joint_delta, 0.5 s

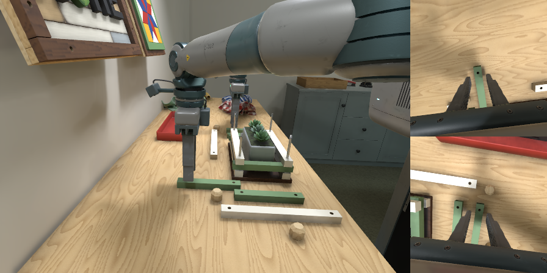R joints 98 51 -104 115 -89 81 -115, 546 -267 845, 0 0 -100, -2 -100 0, 40. L joints 95 27 -102 82 96 -81 54, 691 151 845, 0 0 -100, -1 -100 0, 40. Torso joints 609. Base. Camera 644 652 1127, 2 -94 -35, -100 -3 3

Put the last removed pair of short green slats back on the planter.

R480495479495475472498500 L476497494495482520501500
